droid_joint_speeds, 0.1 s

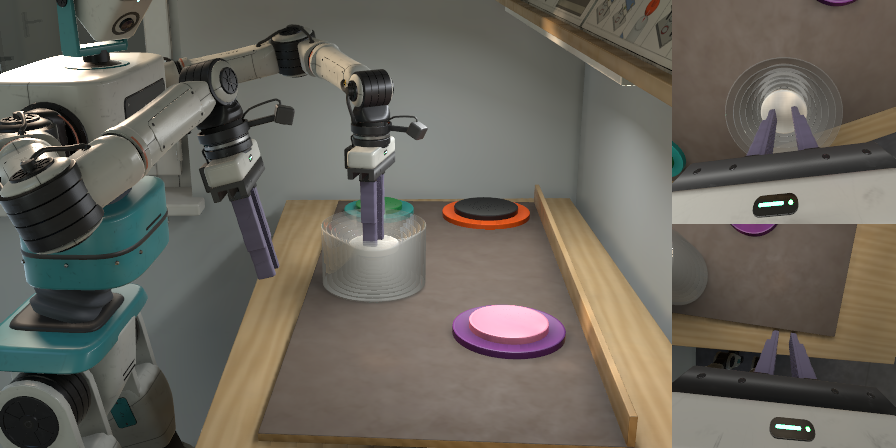R joints 92 63 -71 133 -88 100 -111, 374 -240 171, 25 0 -97, 1 -100 0, 20. L joints 103 22 -103 85 -78 83 -132, 501 88 101, 1 0 -100, -23 -97 0, 28. Torso joints 384. Base. Camera 597 -1339 603, -11 94 -32, 99 11 -2

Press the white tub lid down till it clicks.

[0.01, 0.01, 0.01, 0.02, 0.01, 0.00, 0.01, 0.84, 0.06, 0.00, 0.04, -0.01, 0.04, 0.07, -0.01, 0.78, -0.001, 0.000, 0.000, 0.00]
